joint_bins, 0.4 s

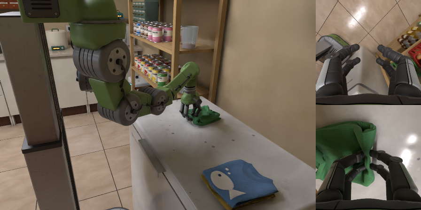R joints -34 18 48 39 134 123 -15, 540 99 20, 10 1 -99, -99 -9 -11, 2, tips 18 -10 144, 18 7 143, -18 9 143, -18 -10 144. L joints 84 -28 83 59 125 141 -94, 124 591 55, 1 9 -100, 71 71 7, 40, tips 18 28 147, 18 -28 147, -18 -28 147, -18 28 147. Torso joints 689. Base. Camera 3 -798 560, 33 85 -42, 93 -36 1

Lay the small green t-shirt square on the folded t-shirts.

129 133 132 121 123 138 121 0 128 128 128 128 128 128 128 128 128 128 128 128 129 128 128 128 128 128 127 81 128 128 128 128 128 128 128 128 128 128 128 128 128 128 128 128
